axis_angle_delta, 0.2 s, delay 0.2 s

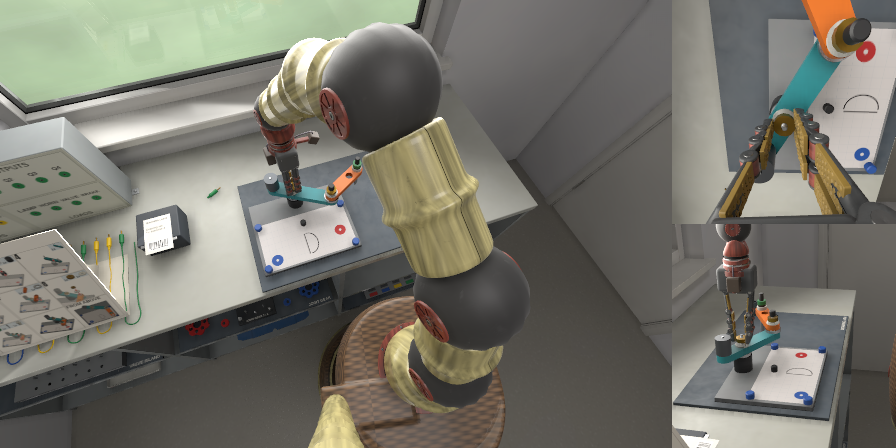R 547 264 126, 0 0 -100, -96 -29 0, 27. Camera 39 188 875, 44 -5 -90, -10 -99 0

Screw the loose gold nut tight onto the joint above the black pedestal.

position: -0.1 0.0 -0.3; rotation: 0.00 0.00 -1.00 51.7; gripper: 1.7
